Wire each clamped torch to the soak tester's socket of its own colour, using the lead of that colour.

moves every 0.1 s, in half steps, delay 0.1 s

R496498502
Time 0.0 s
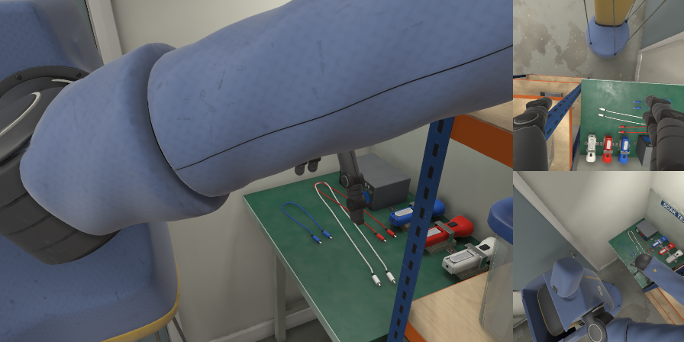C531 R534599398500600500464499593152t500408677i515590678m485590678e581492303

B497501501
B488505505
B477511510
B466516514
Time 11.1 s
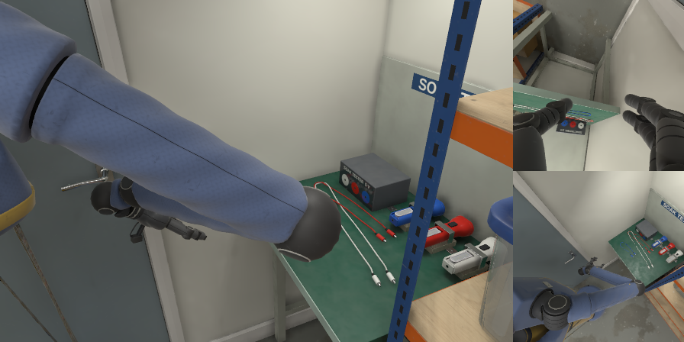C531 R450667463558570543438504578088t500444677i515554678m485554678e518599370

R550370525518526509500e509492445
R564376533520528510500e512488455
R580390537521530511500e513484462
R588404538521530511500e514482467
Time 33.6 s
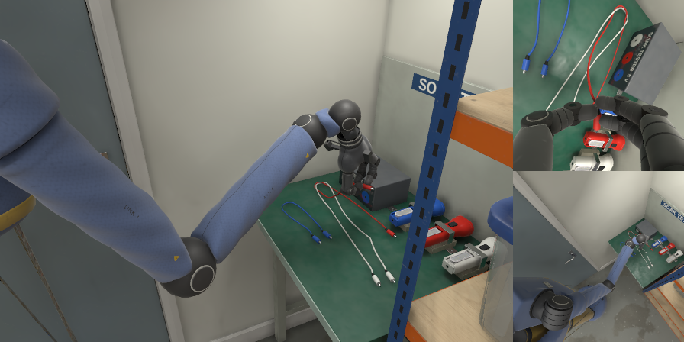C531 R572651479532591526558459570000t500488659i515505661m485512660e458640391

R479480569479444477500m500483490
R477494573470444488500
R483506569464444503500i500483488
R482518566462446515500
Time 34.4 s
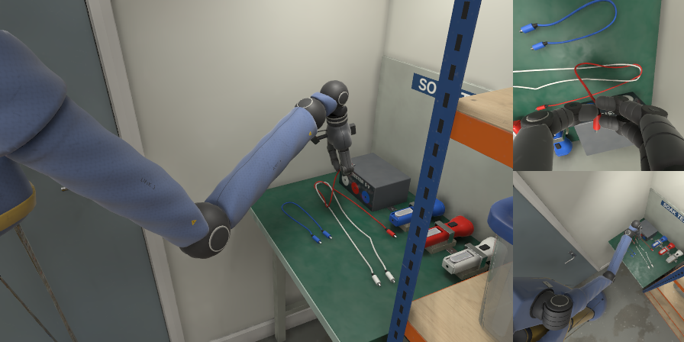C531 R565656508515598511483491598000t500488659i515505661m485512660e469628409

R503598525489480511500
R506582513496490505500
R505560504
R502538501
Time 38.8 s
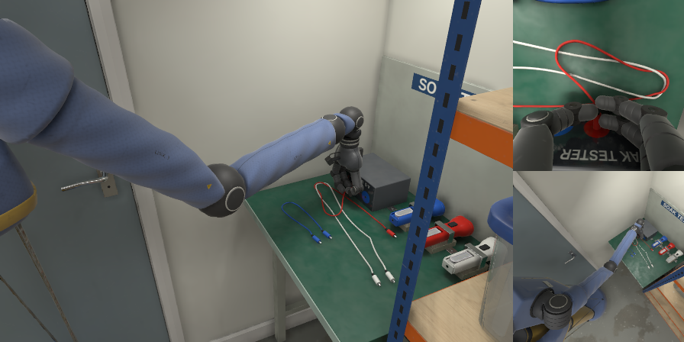C531 R572682516503600501465500594000t500488659i515504661m485511660e476615423

Rt500503496i500503497m500498497
Rt500494500i500512499m500505500
Rt500493500i500513499m500506500
Rt500493501i500511501m500506501
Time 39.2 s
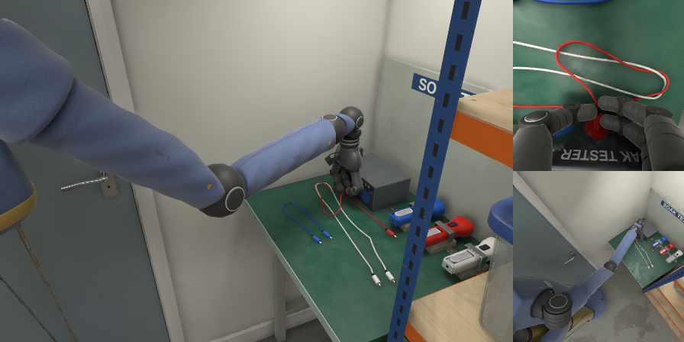C531 R572682516503600501465500594006t500485658i515511659m485514660e476615423

Rt500497500i500505500m500503500
Ri500501500
R496492498t500498500i500502500m500502500
R491474494503502499500
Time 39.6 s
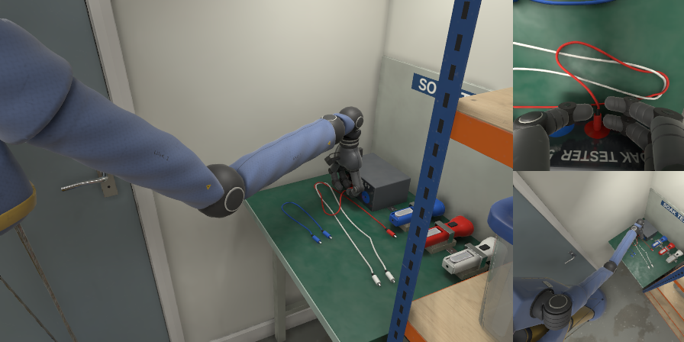C531 R572682516503600501465500594016t500480658i515519660m485518660e476615423

R486450488503508497500
R482428471510524491500
R483418456519542486500t500496500i500504500m500504500
R487430447526552485500t500493500i500506500m500506500
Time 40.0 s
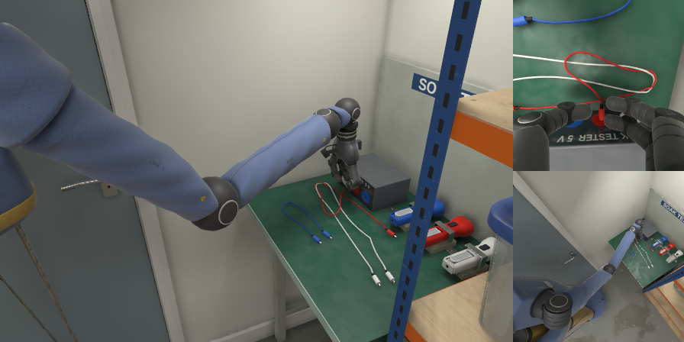C531 R570670512509599507477495597020t500478659i515521660m485520660e473620418

R495448448527554487500t500494500m500506500
R501464449525556493500
R505468450524560499500
R511474453519560506500
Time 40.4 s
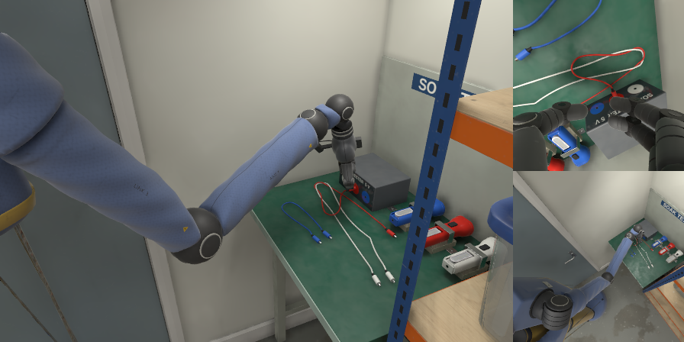C531 R570660501522596520516476596032t500472658i515526660m485526660e464632406

R516480455514558514500
R524484458504558523500
R527490461496556531500
R531496465488552534500
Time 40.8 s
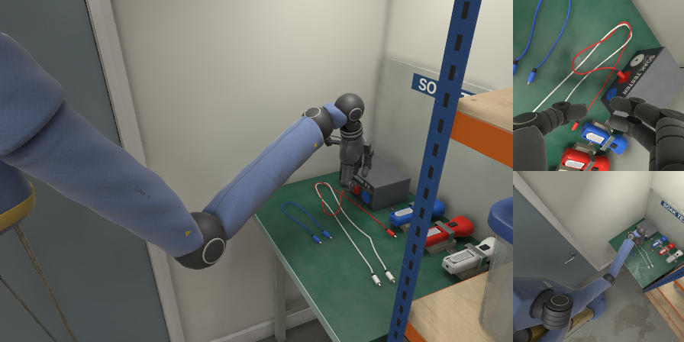C531 R574656492518597518559475577032t500472658i515526660m485527660e466632402

R532502470484550534500
R534506470478552534500
R533520477476548531500
R532550489482536523500
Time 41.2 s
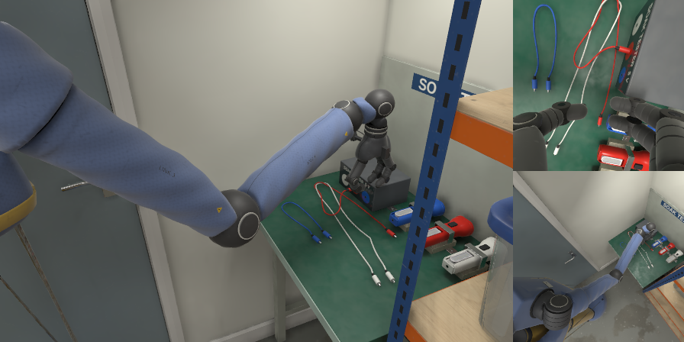C531 R581659485497600502587501550032t500472658i515526660m485527660e484620404

R527578502488522513500
R512584507496510505500
R504572506
R499554502e494484532
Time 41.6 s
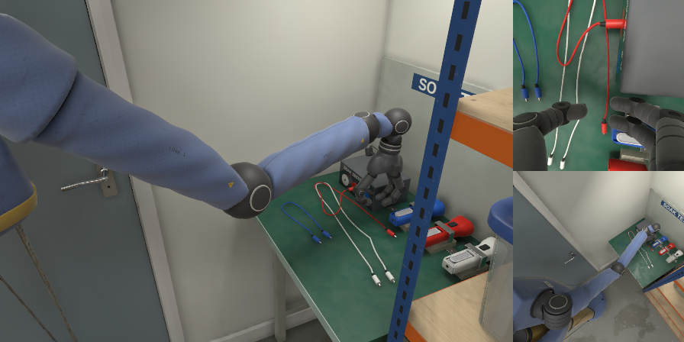C531 R586675485486599496593514535032t500472658i515526660m485527660e490610414

R497536501e498486525
R496516500
R496504498
R498496499
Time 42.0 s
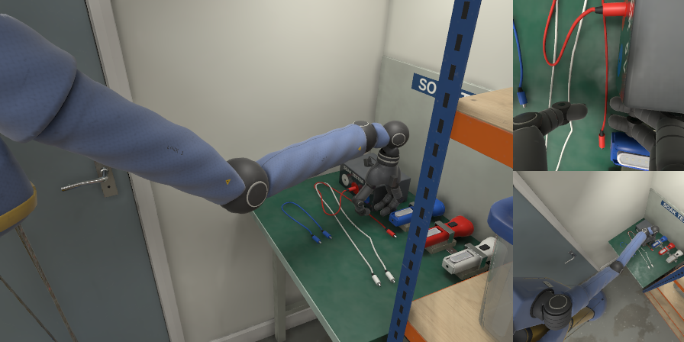C531 R586682485487599496592513536032t500472658i515526660m485527660e489609418

hold
hold
R500500500498500499500
R502504501
R502504501
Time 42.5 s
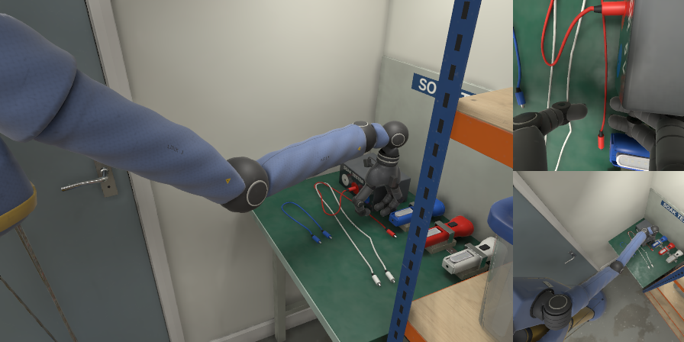C531 R587683486488599495592513536032t500472658i515526660m485527660e489609418

R498504499
R496504498
R496504498
R498504499
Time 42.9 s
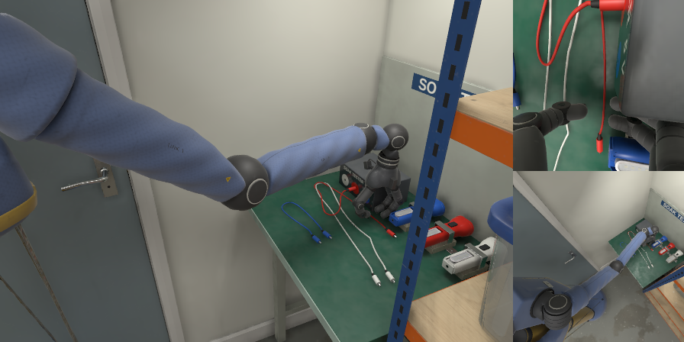C531 R587685486488599495592513536032t500472658i515526660m485527660e489608419

R498504499
R498506499
R496506498
R496504498
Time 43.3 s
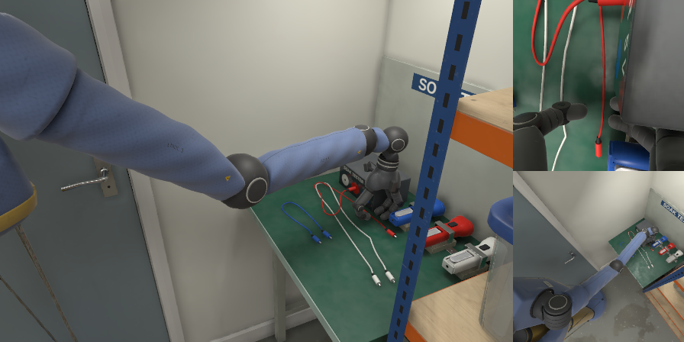C531 R587687486488599495592513536032t500472658i515526660m485527660e489608420

R497506497
R497506497
R496494498
hold
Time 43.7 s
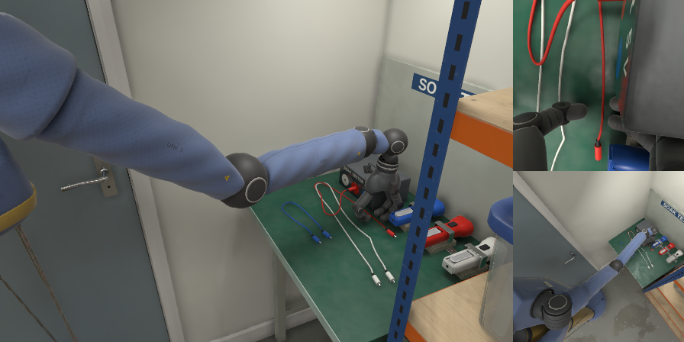C531 R587689486488599495592513536032t500472658i515526660m485526660e489607420

hold
hold
hold
hold
R486496492
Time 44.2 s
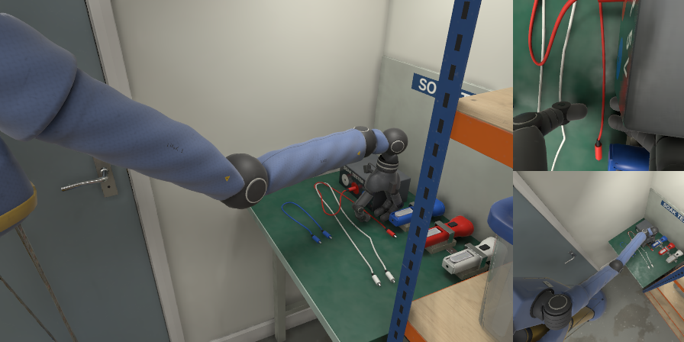C531 R587688486488599495592513536032t500472658i515526660m485527660e489608420

R474494489
R461496484
R452496480
R443498477
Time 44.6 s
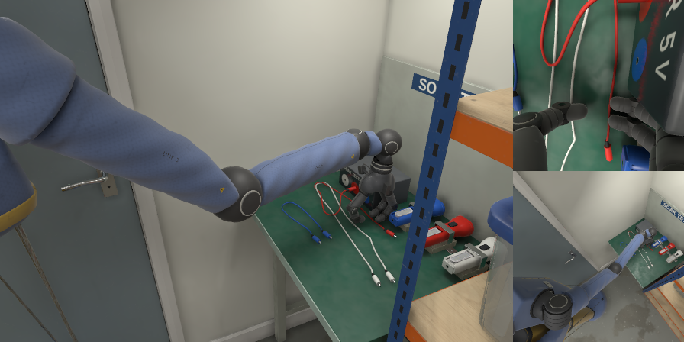C531 R582688484488599495592513536032t500472658i515526660m485527660e485613416

R439498475
R443498477
R446496478
R457496483
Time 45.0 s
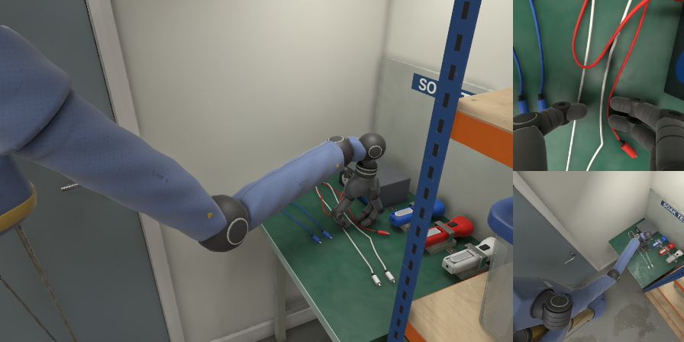C531 R569688479489599496593512536032t500472658i515526660m485527660e478624405

R470496488t500506500i500496500m500496500
R489494495i500495500m500495500
R506490502m500495500
R513480505t500501499i500499499m500499499
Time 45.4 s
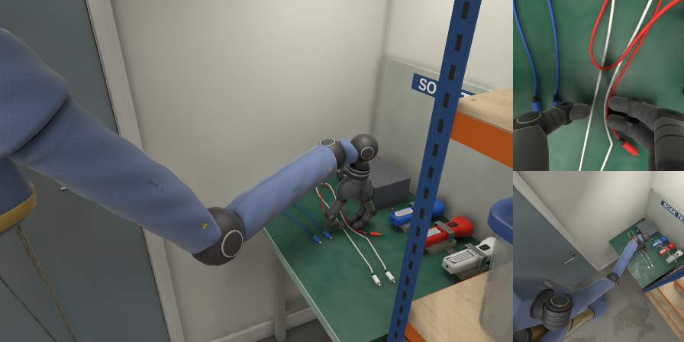C531 R565688477488599495592513536024t500477658i515523660m485523660e475628400

R513472505t500505497i500496498m500496497
R510470502t500498500i500499500m500499500
R506476500t500502499i500496499m500495499
R500486500t500499502i500500502m500500502
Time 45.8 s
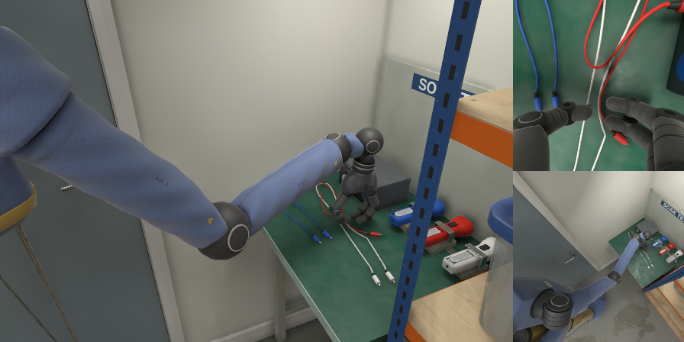C531 R568683478488599495592513536020t500478657i515520659m485521659e478626401

R497492501t500503500i500498500m500499500
Rt500499501i500501501m500502501
hold
R498494499501498498500
R499480497503492493500
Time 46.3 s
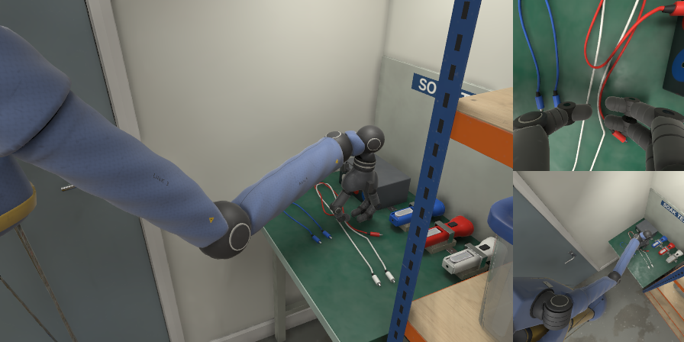C531 R568682478488599495592513536019t500479658i515520660m485520660e479625401

R501468492507484488500
R505470487515474478500
R509478484519464469500
R510488480518458466500
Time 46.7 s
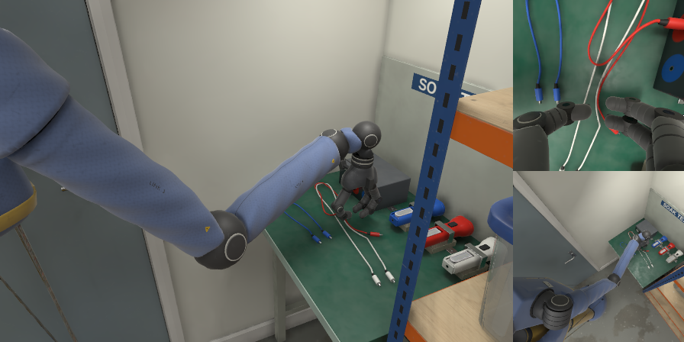C531 R570678477498600501588502547020t500478658i515520660m485521660e475629396

R515492480514454467500
R516500481503450476500
R519504480493446484500
R525504482485446500500
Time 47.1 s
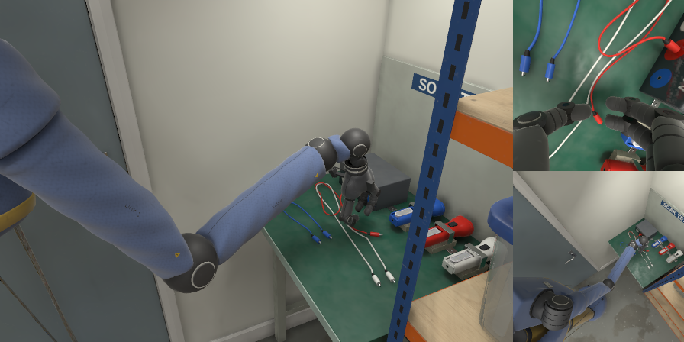C531 R573676473516598513565480573020t500478658i515520660m485521660e461638392

R522508483480452513500
R520512487480458518500
R513518488484464517500
R507520492488476513500
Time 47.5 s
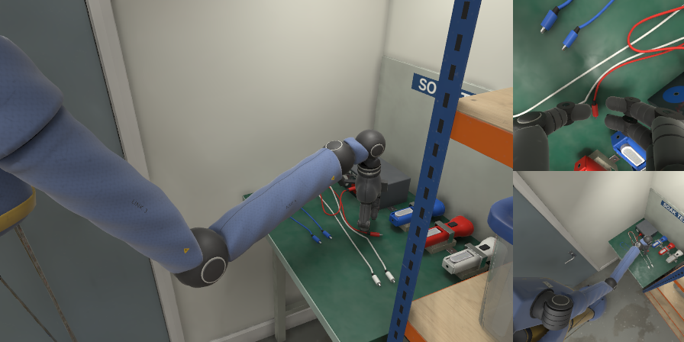C531 R578679470507600505535493593020t500478658i515520660m485521660e469634393

R502520494493488506500
R498512499
R498502499500498500500
hold
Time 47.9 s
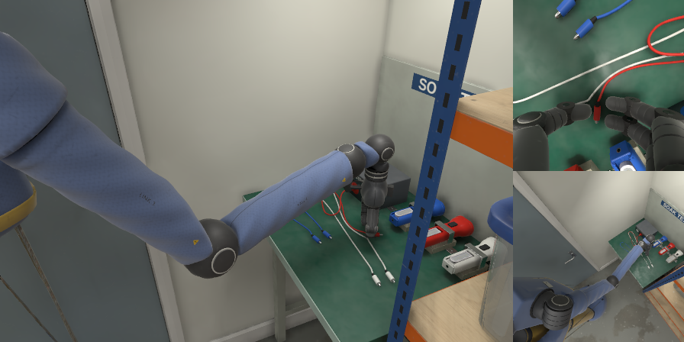C531 R579684468500600499524501597020t500478658i515520660m485521660e472632395

hold
hold
R501498498
R506500496502502501500
R506502496
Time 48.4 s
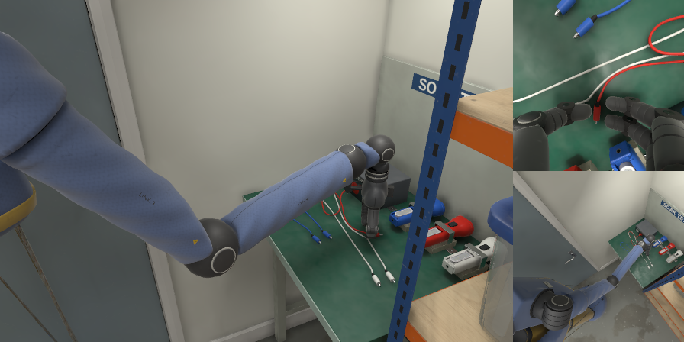C531 R580684468500600499523501597020t500478658i515520660m485521660e473631395

R505504498
R503504497
R501504498
R496506498
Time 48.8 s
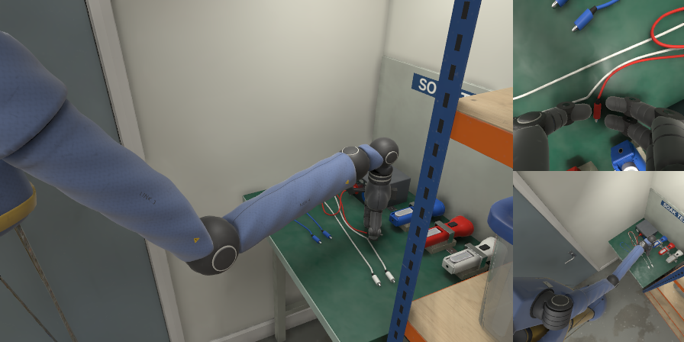C531 R582686468500600500524500597020t500478658i515520660m485521660e473631396

R496506498
R498506499
R498506499
R498506499
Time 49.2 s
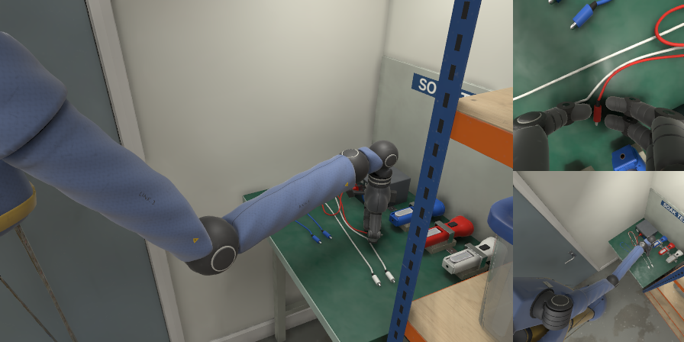C531 R581688468500600500524500597020t500478658i515520660m485521660e473631396

R498504499
R498504499
R496504498
R498496499
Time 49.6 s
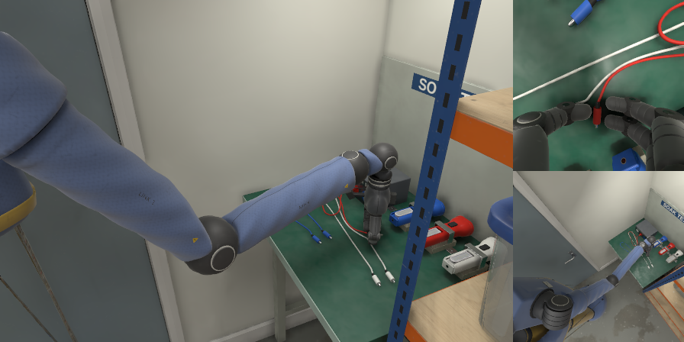C531 R582689468500600500524500597020t500478658i515520660m485520660e472631397

Rt500500501
R498496499
hold
hold
hold
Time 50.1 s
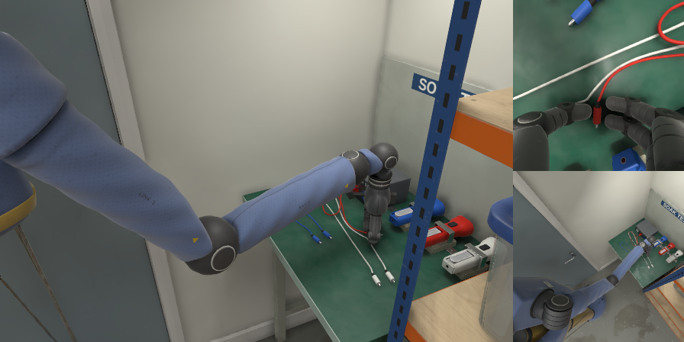C531 R582689468500600500524500597020t500478659i515520660m485521660e473631397

R491496501
R487496501
R484496502
R487496501t500504500i500496500m500496500
R491498501t500505500i500495500m500495500
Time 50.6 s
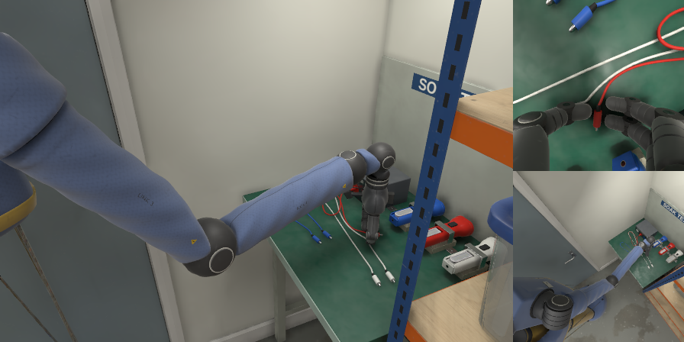C531 R580689468500600500524500597020t500478659i515520660m485521660e471632396

Rm500495500
Rt500504500i500495500m500495500
Rt500503500i500495500m500495500
Rt500503500i500495500m500495500
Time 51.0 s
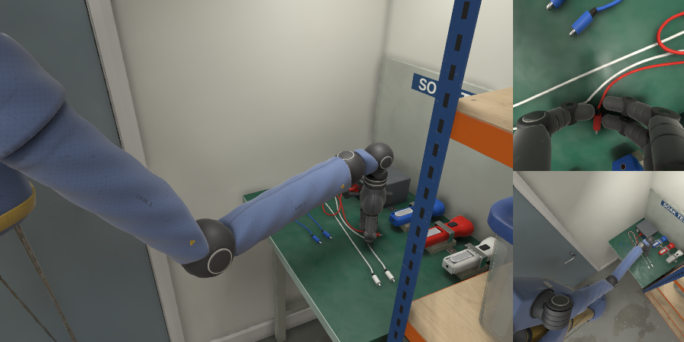C531 R579689468500600500524500597010t500483659i515515660m485515660e471632396

R498498499t500501500i500495500m500495500
Rt500499500i500495500m500501500
Ri500495500m500501500
Ri500494500
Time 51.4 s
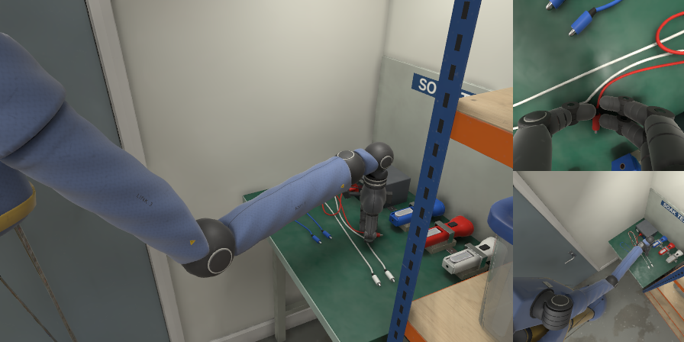C531 R579689469500600500524500597005t500484659i515510660m485512660e471632396

Ri500494500
Rt500501500i500498500m500499500
Rt500505498i500498498m500497498
Rm500496498
